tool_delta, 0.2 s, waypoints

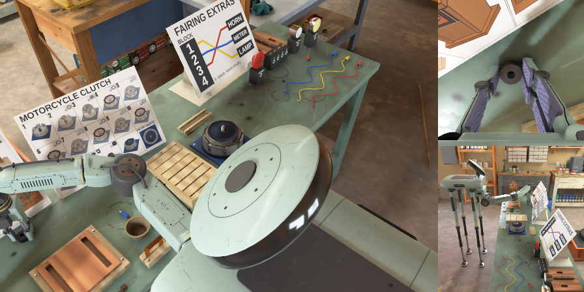R -608 994 603, 0 100 0, 95 0 31, 34. Base. Camera 1837, -1 72 70, 100 1 0

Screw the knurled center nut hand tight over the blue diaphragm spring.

R500500480500500500487 B500500500
